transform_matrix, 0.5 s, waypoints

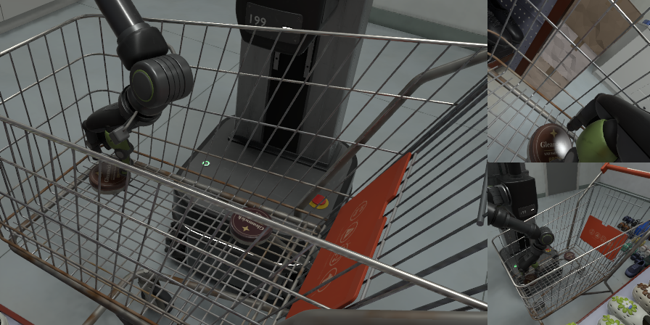R 398 -168 482, 0 1 -100, -17 -99 -1, 31, tips 16 17 114, 17 79 113, 6 50 70, -12 46 64, -26 44 58. Camera 917 255 1017, -73 -26 -63, -39 92 8
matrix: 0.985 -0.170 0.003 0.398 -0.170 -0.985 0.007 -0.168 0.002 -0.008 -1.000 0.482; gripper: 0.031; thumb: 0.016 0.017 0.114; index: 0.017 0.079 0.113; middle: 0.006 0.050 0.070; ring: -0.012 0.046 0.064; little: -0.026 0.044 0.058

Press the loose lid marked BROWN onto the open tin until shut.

matrix: 0.985 -0.170 0.003 0.397 -0.170 -0.985 0.007 -0.169 0.002 -0.008 -1.000 0.476; gripper: 0.011; thumb: 0.017 0.029 0.112; index: 0.019 0.068 0.113; ring: -0.012 0.046 0.063; little: -0.026 0.043 0.058
